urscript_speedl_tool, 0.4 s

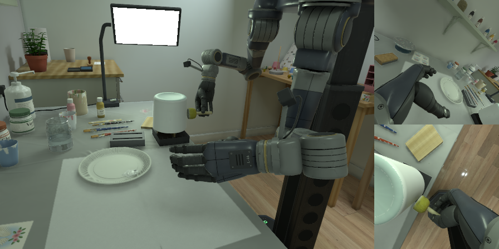R 77 334 982, 4 59 -81, -23 79 57, 7, tips 15 35 125, 21 57 125, 4 56 126, -12 54 122, -28 53 109. L 37 246 486, -45 35 83, 88 0 48, 96, tips 15 12 122, 21 -105 124, 4 -107 125, -13 -106 121, -28 -104 102. Base. Camera 1196, 2 37 93, 100 -5 0

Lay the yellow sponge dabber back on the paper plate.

speedl(in_tool([0.011, 0.029, 0.021, 0.00, 0.00, 0.00]), a=5) # right
rq_move(255) # right
set_thumb([0.000, 0.000, 0.000]) # right
set_index([0.000, 0.004, 0.002]) # right
set_middle([0.000, 0.000, 0.000]) # right
set_ring([0.000, 0.000, 0.000]) # right
set_little([0.000, 0.000, 0.000]) # right
speedl(in_tool([0.000, -0.001, 0.001, 0.00, 0.00, 0.00]), a=5) # left
rq_move(0) # left
set_thumb([0.000, 0.000, 0.000]) # left
set_index([0.000, 0.000, 0.000]) # left
set_middle([0.000, 0.000, 0.000]) # left
set_ring([0.000, 0.000, 0.000]) # left
set_little([0.000, 0.000, 0.000]) # left
set_base([0.000, 0.000, 0.000])
